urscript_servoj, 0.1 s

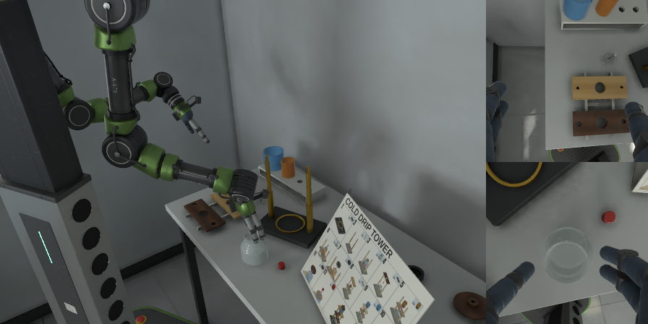R joints 69 -17 90 39 -88 50, 243 -416 838, 13 -11 -99, -63 -77 0, 73, tips 0 -45 145, 12 44 146, -12 44 147. L joints -20 10 85 49 -87 67, 523 -56 998, 28 -29 -91, -59 -80 7, 126, tips 0 75 145, 12 -74 147, -12 -74 147. Torso joints 825. Base. Camera -689 -975 1690, 75 45 -48, 47 -88 -10
servoj([1.2013, -0.2970, 1.5629, 0.6765, -1.5361, 0.8725]) # right
rq_move(108) # right
set_thumb([0.000, -0.045, 0.145]) # right
set_index([0.012, 0.044, 0.146]) # right
set_middle([-0.012, 0.044, 0.147]) # right
servoj([-0.3537, 0.1784, 1.4823, 0.8470, -1.5270, 1.1697]) # left
rq_move(0) # left
set_thumb([0.000, 0.075, 0.145]) # left
set_index([0.012, -0.074, 0.147]) # left
set_middle([-0.012, -0.074, 0.147]) # left
set_torso([0.825])
set_base([0.000, 0.000, 0.0000])

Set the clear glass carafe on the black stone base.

servoj([1.1979, -0.2840, 1.4865, 0.6793, -1.4846, 0.8356]) # right
rq_move(124) # right
set_thumb([0.000, -0.042, 0.145]) # right
set_index([0.012, 0.041, 0.146]) # right
set_middle([-0.012, 0.040, 0.147]) # right
set_base([0.000, 0.000, 0.0002])
